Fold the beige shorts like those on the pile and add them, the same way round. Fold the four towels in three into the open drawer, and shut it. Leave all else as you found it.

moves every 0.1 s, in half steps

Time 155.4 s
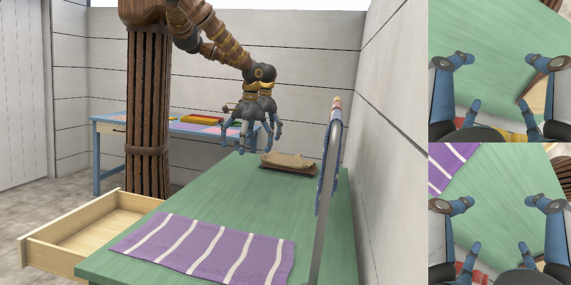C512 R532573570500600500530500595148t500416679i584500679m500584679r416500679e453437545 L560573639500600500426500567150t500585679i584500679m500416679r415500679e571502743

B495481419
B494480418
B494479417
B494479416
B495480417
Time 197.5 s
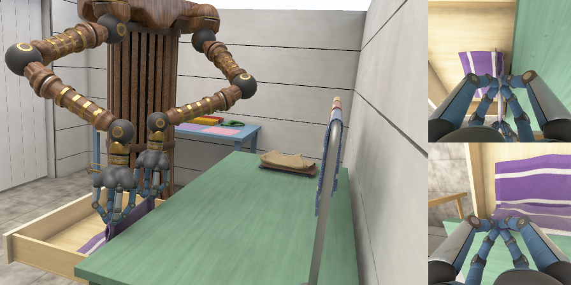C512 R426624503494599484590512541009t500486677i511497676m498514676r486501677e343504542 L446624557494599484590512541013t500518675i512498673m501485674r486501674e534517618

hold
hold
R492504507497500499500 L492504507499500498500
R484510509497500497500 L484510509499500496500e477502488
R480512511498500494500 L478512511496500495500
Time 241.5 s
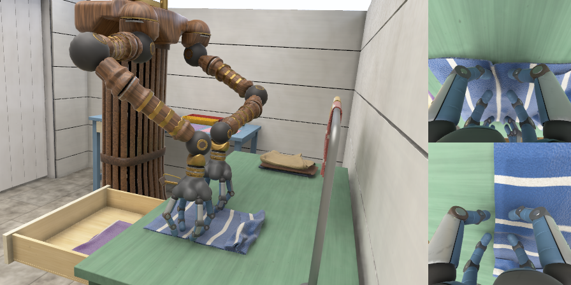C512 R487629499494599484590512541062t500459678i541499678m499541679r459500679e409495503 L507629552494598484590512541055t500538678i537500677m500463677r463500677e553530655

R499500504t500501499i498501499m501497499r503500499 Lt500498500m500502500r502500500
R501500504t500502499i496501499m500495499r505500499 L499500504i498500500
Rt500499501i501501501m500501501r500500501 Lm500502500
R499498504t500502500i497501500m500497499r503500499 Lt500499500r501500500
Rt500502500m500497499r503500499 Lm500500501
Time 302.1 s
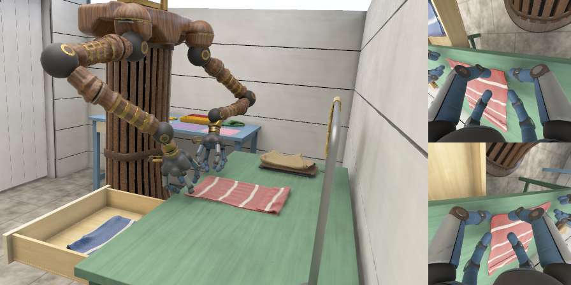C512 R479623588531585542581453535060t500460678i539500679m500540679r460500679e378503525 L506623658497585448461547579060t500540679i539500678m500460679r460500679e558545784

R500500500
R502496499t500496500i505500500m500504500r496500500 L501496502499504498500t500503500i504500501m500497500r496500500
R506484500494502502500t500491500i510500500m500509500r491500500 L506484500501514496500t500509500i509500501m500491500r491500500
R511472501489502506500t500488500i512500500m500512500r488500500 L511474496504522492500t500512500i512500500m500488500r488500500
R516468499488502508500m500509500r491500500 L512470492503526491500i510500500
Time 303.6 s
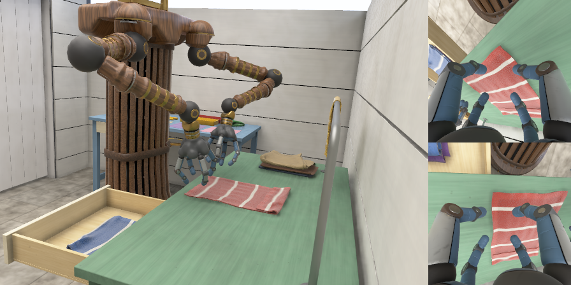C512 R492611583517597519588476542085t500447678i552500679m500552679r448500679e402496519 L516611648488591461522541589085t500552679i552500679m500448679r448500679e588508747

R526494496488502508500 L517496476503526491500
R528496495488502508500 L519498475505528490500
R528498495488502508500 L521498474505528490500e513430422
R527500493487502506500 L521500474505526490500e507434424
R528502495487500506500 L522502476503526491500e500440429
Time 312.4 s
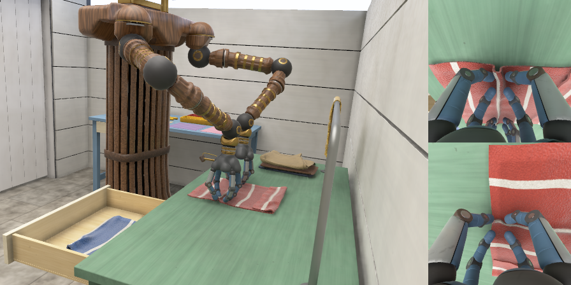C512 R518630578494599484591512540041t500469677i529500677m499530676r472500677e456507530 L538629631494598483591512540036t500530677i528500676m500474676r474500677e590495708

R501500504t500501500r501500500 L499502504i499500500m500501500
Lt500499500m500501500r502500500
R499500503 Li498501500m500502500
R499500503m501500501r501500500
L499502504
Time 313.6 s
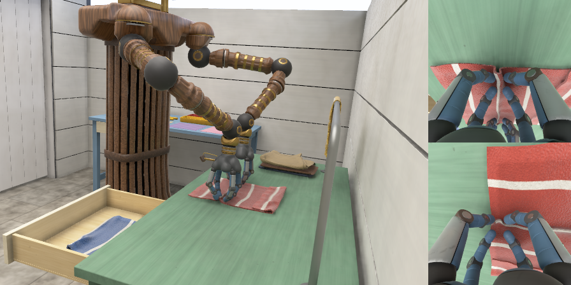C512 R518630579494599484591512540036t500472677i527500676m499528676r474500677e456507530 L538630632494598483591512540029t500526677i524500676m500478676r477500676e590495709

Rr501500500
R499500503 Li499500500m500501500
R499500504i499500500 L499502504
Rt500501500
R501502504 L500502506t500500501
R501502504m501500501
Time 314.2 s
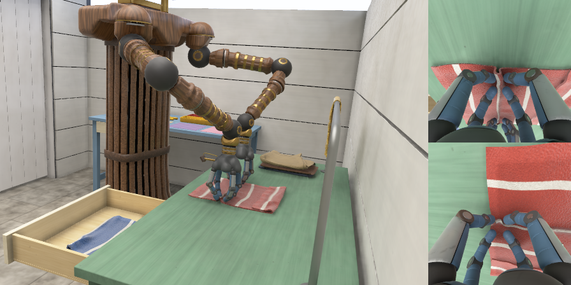C512 R519630580494599484591512540035t500472677i526499676m499527676r475500677e457508530 L538630632494598483591512540027t500525677i524499676m500478676r478500676e590495709

R499500504 L500502506
R499500504r501500500 L500504506i499501500m500501500r501500500
R499502504t500501500i500501501m501501501
hold
Rm501501501 Lm500501500r501500500
Rt500501500i500501500r501500500 L499502504
Rm502500501 Lt500501501m500501500
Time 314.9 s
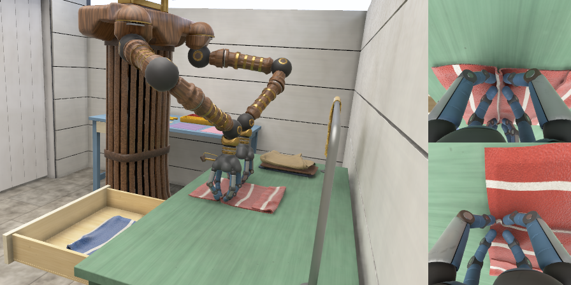C512 R519630581494599484591512540031t500474677i525499676m498525676r477500677e457508530 L538630633494598483591512540025t500524676i523499676m500479676r479500676e590495710

Ri499501500 L499504504i499501500r501500500
Rr501500500 Lm500501500
Rt500501500
Lt500501501r501500500
Rr501500500 Li499501500m500501500
Rt500501500i499501500m502500501
Lm500502500r501500500
R498502501
Rt500501500i499501500r501500500 Li498501500
hold
Ri499501500m502500500 Lt500500501r501500500
Ri498501500r501500500
Rt500501500 Lm500502499r502500499
hold
Li498501499
Rt500502499i497501499m501498500r503500499 Lt500499500i496501499m500504498r504500499
Rt500505497i492501496m501493497r508500496 Lt500495498i491501496m500509495r508500496
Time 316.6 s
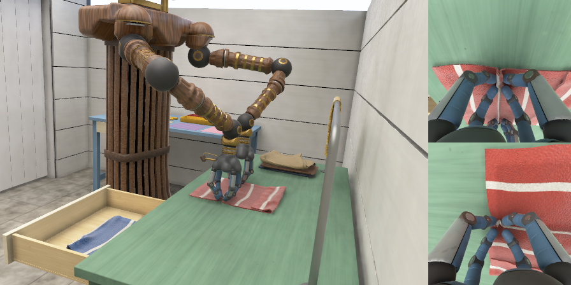C512 R519630581494599484591512540025t500478677i522499676m499522675r480500676e457508530 L538630633494598483591512540021t500522677i521499676m500481677r482500676e590495710

Rt500506497i490501496m501491497r509500495 Lt500494497i490501495m500511494r510500495
Rt500505498r508500496 Li490501495
Rr504500498 Lm500508496r506500497
Rt500503499 Li496501499
Ri494501497m502495497r503500499
hold
Rm502494497 Lm500508496
Lt500496498
Li496502498
R498496501t500503499 L499498503
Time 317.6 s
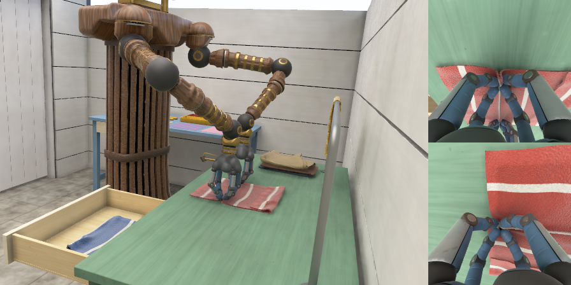C512 R519630581494599484591512540015t500483675i516499674m499517674r488501673e457508530 L538630633494598483591512540016t500520676i514498673m500484675r488501673e590495710

R498480501 L499482503
R500464500m501495498 L501466502
R500458500i494500497m501495498r503499499e503470497 L499458503e504464499
R501458502 L499456503e502460499
R501456502i493500497e502486499 L501456502e500460500
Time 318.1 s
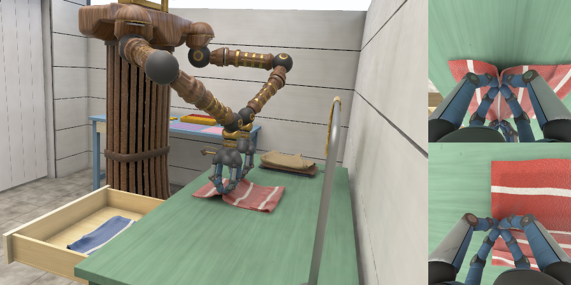C512 R519622581494599484591512540012t500484675i516500674m499515674r489501673e457502529 L538622633494598483591512540015t500519675i514499673m500485675r488501673e591488711

R500458500t500503499e496476495 L501458502
R500456500e501468497 L500458500
R500456500m501495498r503499499 L500456500
R500458500t500503499i493500497 L501458502
R502456499 L501458502
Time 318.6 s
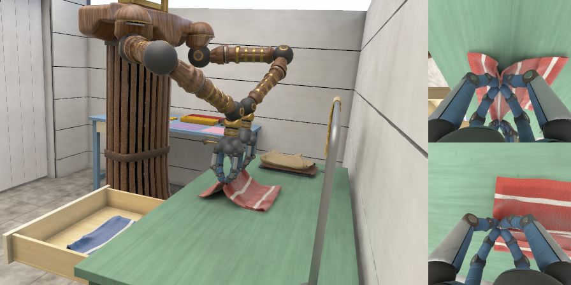C512 R520610580494599484591512540011t500484675i516500675m499515674r489501673e455495528 L539610633494598483591512541014t500519675i514498673m500485675r488502673e590477713

R500458500i492500496 L501458502
R502458499t500504498m501494497r504499498 L503458501
R500458500e502470499 L501456502
R500458500i492500496 L501456502e492460502
R502456499 L503458501e495460504
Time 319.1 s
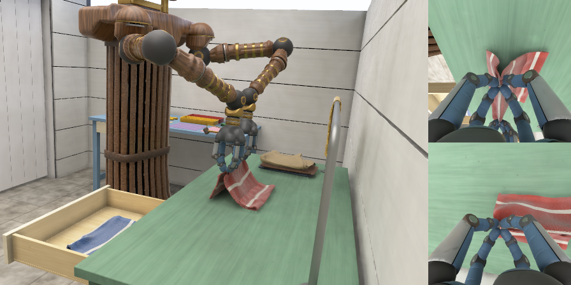C512 R520600580494599484591512540011t500485675i516500675m499515674r490501673e454487527 L540600633494598483591512541014t500519675i514498673m500485675r488502673e589467715

R502456499i492500496 L502456499e496464508
R502458499 L501458502e495468510
R502458499 L503458501
R502456499 L502458499e499488521
R502456499 L502458499e503506528
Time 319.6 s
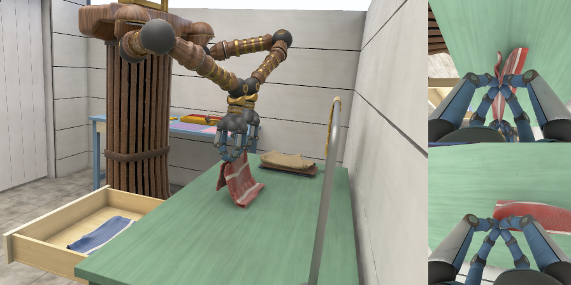C512 R521587580494599484591512540010t500485675i516500675m499515674r490501673e453479527 L541587632494598483591512540014t500519675i514498673m500485675r488502673e588459719

R503456501 L501458504e502498527
R500456500 L501456504e497480518
R498458501 L501458502e497480516
R498460501 L500458500e500498521
R500458500 L498458501e504512526
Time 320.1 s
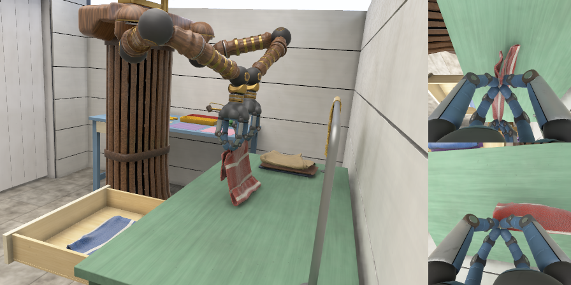C512 R522576580494599484591512540010t500485675i516500675m499515674r490501673e451472527 L541575633494598483591512541014t500519675i514498673m500485675r488502673e588455725

R498458501 L499458503
R496456501 L497458503
R494456502 L495458504
R492458502 L493458504e502504520
R490458503 L491458505e505518522
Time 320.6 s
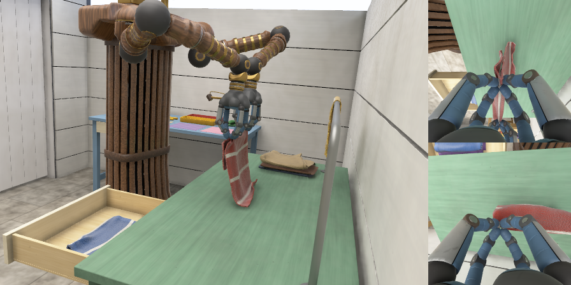C512 R521564580494599484591512540010t500485675i516500675m499515674r490501673e448465527 L541564633494598483591512540014t500519675i514498673m500485675r488502673e587453731

R490458503 L491460505e501504516
R489460506 L489458506e497494511
R489458506 L487458506e502508514
R487458504 L487458506e507522515
R487458504 L487460506
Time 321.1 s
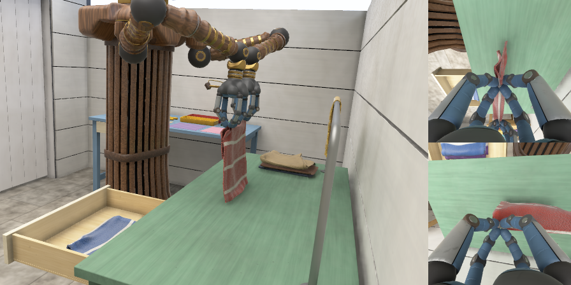C512 R519554581494599484591512540010t500485675i515500675m499515674r490501673e445458527 L538554634494598483591512540014t500519675i514498673m500485675r488501673e587455735

R489462504 L489464506
R492478502 L493478504
R496492501 L496492501
hold
hold
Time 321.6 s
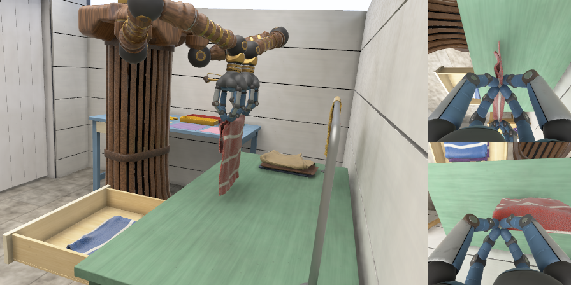C512 R517548581494599484591512540010t500485675i515500675m499515674r490501673e443456528 L537548634494598483591512540014t500519675i514498673m500485675r488501673e587453736

hold
L497498503 B500500494
B500499480
R496500499 B500498464
B500498451
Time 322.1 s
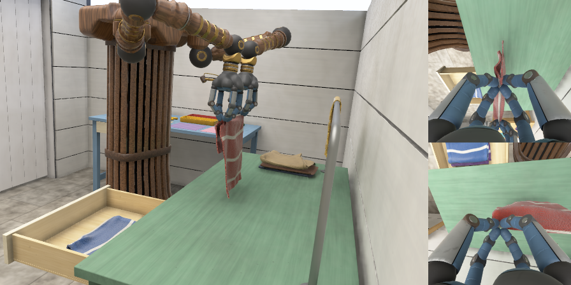C512 R511548577493598484593512535010t500485675i515500675m499515674r490501673e434456527 L533548629493598483593513535014t500519675i514498673m500485675r488501673e589453727

B500498441
B500497434
B500497431
Rr503499499 Lt500496499 B500497433
B500497439
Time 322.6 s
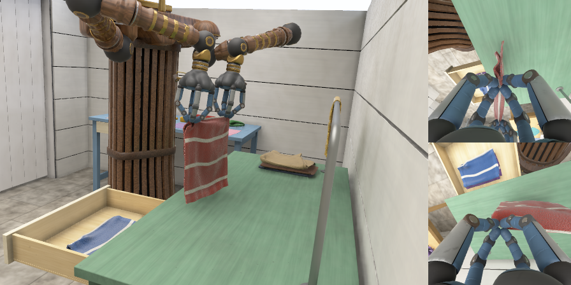C512 R479548559490599487599512512010t500485675i515499675m500515674r490501673e392456529 L513548604489598486599512512014t500519675i513498673m499485675r488502673e592453686

Ri492501496 B500498449
Rm500494497 Lt500496498m501508496r504498498 B500499462
Li496502499 B500499478
hold
Lt500496498i496502498
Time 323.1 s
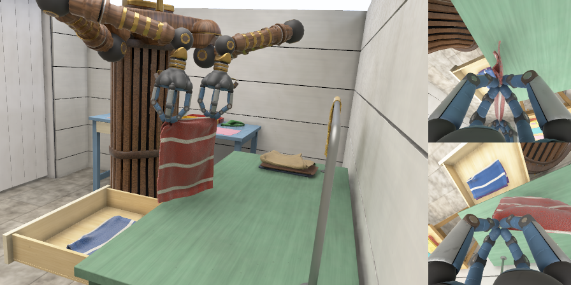C512 R462548553488599488599512500010t500485675i515499676m500515675r491501673e372456534 L501548593488598488599512500013t500519676i513498674m500486675r488502673e589453665

Lt500495498i496502498
Lr505498498
hold
Lm500508496
Li495503498m500509496
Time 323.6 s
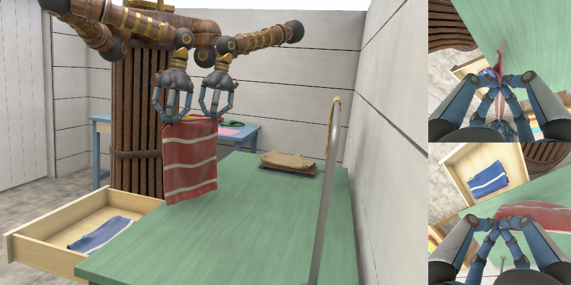C512 R462548553488599488599512500010t500485675i515499676m500515675r491501673e373456534 L502548594488598487599512500013t500518676i513497674m500486675r489501674e589453666

hold
hold
Lt500494497r506498497
hold
hold
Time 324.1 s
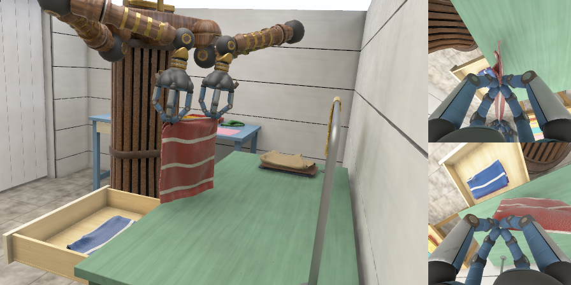C512 R463548553488599488599512500010t500485675i515499676m500515675r491501673e373456534 L502548594488598487599512500012t500518676i513497674m500486676r489502674e589453666

Li495503497m500509495
hold
hold
hold
hold
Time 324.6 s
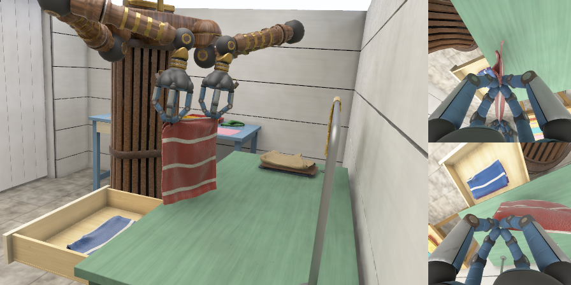C512 R463548553488599488599512500010t500485675i515499676m500515675r491501673e373456534 L502548594488598487599512500012t500518676i513497674m500486676r489502674e589453666

hold
hold
hold
hold
hold
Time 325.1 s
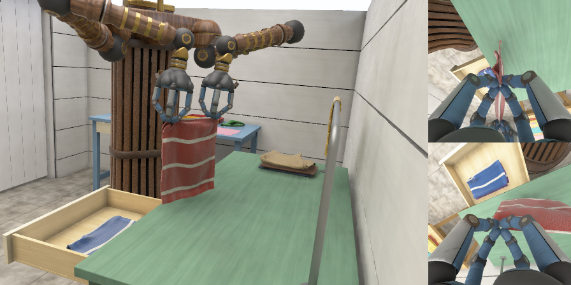C512 R463548553488599488599512500010t500485675i515499676m500515675r491501673e373456534 L502548594488598487599512500012t500518676i513497674m500486676r489502674e589453666

hold
hold
hold
hold
hold
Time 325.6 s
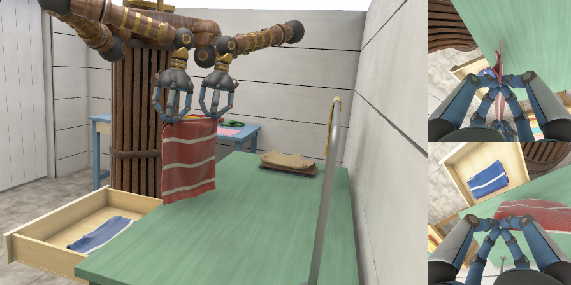C512 R463548553488599488599512500010t500485675i515499676m500515675r491501673e373456534 L502548594488598487599512500012t500518676i513497674m500486676r489502674e589453666

hold
hold
hold
hold
hold
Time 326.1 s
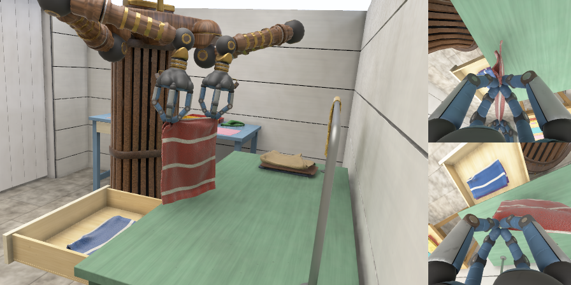C512 R463548553488599488599512500010t500485675i515499676m500515675r491501673e373456534 L502548594488598487599512500012t500518676i513497674m500486676r489502674e589453666

R489498497500498500500 L487498500500498500500
R479498492 L474498498
R469500489500496500500t500503499 L465500495500496500500
R467500488500494500500 L460500494500494500500
R462500485500494500500r503499499 L456500493500494500500e478494457
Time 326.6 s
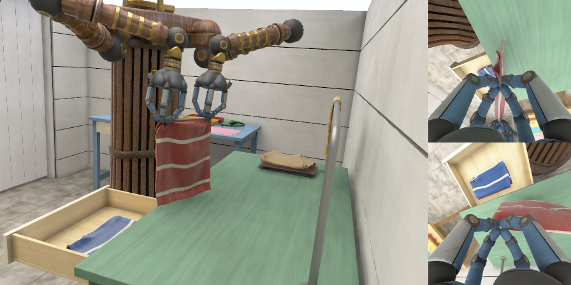C512 R457548551489599488599512503009t500486675i515499675m500515675r490501673e366456535 L495548592488598487599513503012t500518676i513498674m500486676r489502674e587453659

R460500486500494500500t500504498i492501496m500493497r504499498 L451500493500494500500
R457502482500494500500e458498512 L447500492500494500500
R454502481498494501500i491501496 L444502491500494500500
R452504482498494501500 L443504491500494500500
R450504481500492500500 L438504491500492500500e459500440
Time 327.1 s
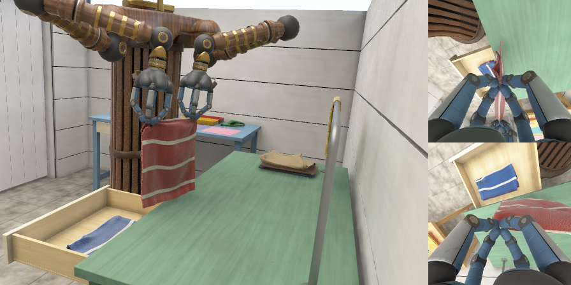C512 R445549545489599487599512509009t500486676i515499676m499514675r490500673e353456539 L481549589489598487599512509012t500518676i513498674m500486676r489502674e578452644

R447506479500492500500r505500498 L436506489498492501500e456498441
R446506477500492500500m501493496 L433506488498492501500
R446508477498492501500 L431508489500492500500
R445508478498492501500t500504498e449504525 L429510489500492500500
R445510478500490500500e446504528 L429512489500490500500
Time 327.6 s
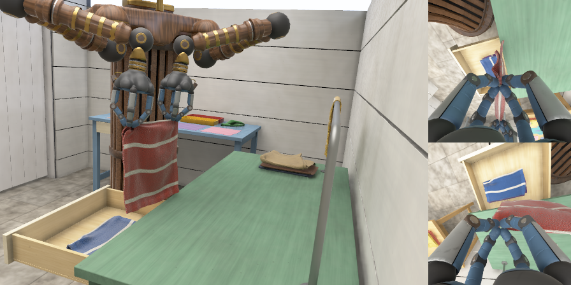C512 R429552538491599486598512518008t500486675i515500676m499514675r491501674e336458545 L460552585490599486598512518012t500518676i513498674m500487676r489502674e564452627

R444510476500490500500 L429512489498490501500
R443512479498492501500i491500495m501492496 L429512489498492501500e436510445
R443514479498492501500 L429514487500492500500e435510447
R445516478499492503500t500504498 L429516487500490500500e435516449
R445516478501490502500 L429518489498490501500e437520453
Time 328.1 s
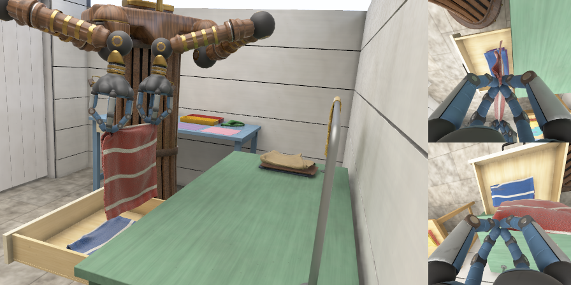C512 R413556531491599485596512526008t500486675i515500676m499514675r491501674e321460554 L441556580492599485596512526011t500518676i513498674m500487676r489502674e546455612

R446516477500490500500 L431518489498492501500i494502497e433518456
R447518479498492501500r505499497 L433518488500492500500e435520460
R448518481498494501500 L434518490500492500500e436522464
R452518482498492501500 L436520489498492501500e439526467
R455518483498492501500i491501495 L440520490498492501500e440524471
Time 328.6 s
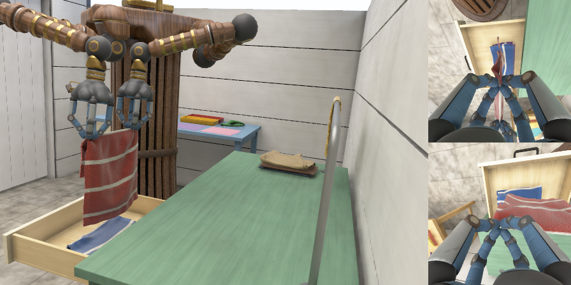C512 R399562525493598484593512534007t500486676i514499676m499514675r491501674e309463563 L423562576493599484593512534011t500518676i513498674m500487676r489502674e528460602

R457516482500494500500 L444518491500494500500e446522475
R459516484500494500500 L449518491501494502500e447520479
R462516487498494501500 L451518491499494503500
R465514488498494501500 L455516491498494501500
R469512489500494500500 L460514494498494501500
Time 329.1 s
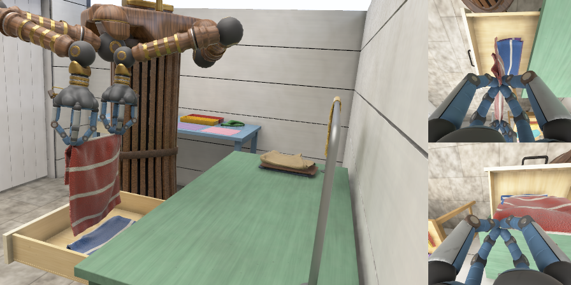C512 R388567520494599484591512539007t500486676i514500676m498514675r491501674e302466570 L409567573494599484591512539011t500518676i513498674m501487676r489502674e513465596

R474512492 L465512496
R479510494498498501500 L472510498500498500500
R489504497498498501500 L485504500500498500500
L496500501
hold
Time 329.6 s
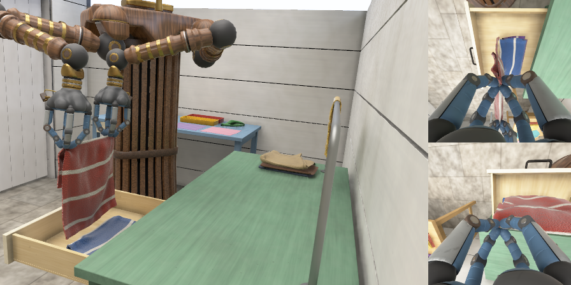C512 R384569519494599484591512541007t500486676i514500676m498514675r491500674e299468573 L404569572494599484591512541011t500518676i513498674m501487676r489502674e507468595

hold
hold
hold
R499498503
hold
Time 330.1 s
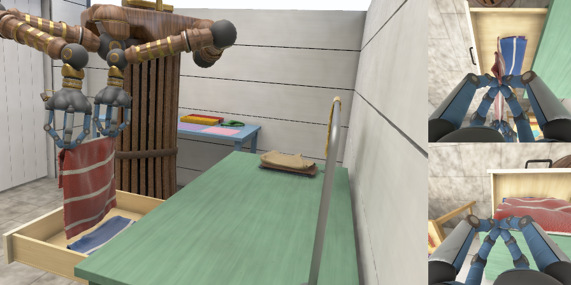C512 R384569519494598484591512541007t500486676i514500676m498514675r491500674e299468573 L404569572494598484591512541011t500518676i513498674m501487676r489502674e507468595

hold
hold
hold
hold
hold
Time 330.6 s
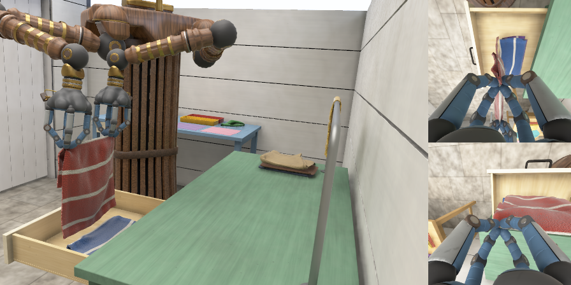C512 R384569519494598484591512541007t500486676i514500676m498514675r491500674e299468573 L404569572494598484591512541011t500518676i513498674m501487676r489502674e507468595

hold
hold
hold
hold
hold
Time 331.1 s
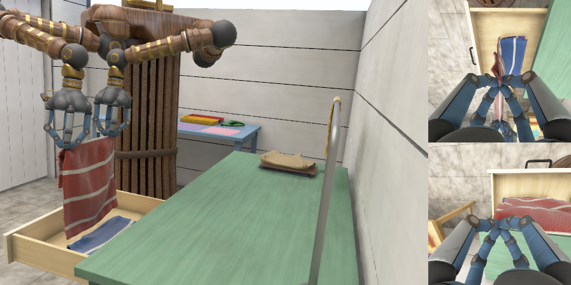C512 R384569519494598484591512541007t500486676i514500676m498514675r491500674e299468573 L404569572494598484591512541011t500518676i513498674m501487676r489502674e507468595

hold
hold
hold
hold
hold
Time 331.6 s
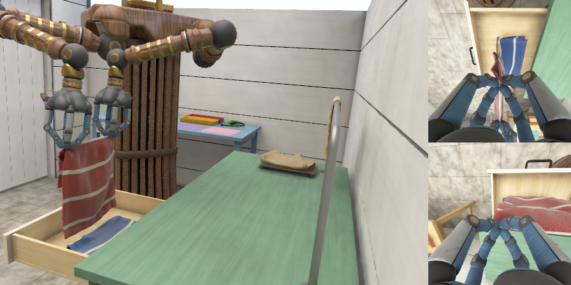C512 R384569519494598484591512541007t500486676i514500676m498514675r491500674e299468573 L404569572494598484591512541011t500518676i513498674m501487676r489502674e507468595

hold
hold
R505510496 L506510498e496502499
R510524491 L510524491
R513528487e517522476 L513530487
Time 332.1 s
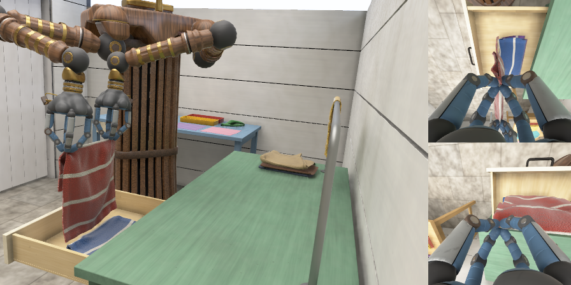C512 R386573517494599484591512541007t500486676i514500676m498514675r491500674e300470571 L405573570494599484591512541011t500518676i513498674m501487676r489502674e507469595

R513526487e514520479 L515528489
R516524491e516520478 L517524493
R517524494 L518524496
R522522495 L522522497
R523520495 L524522496
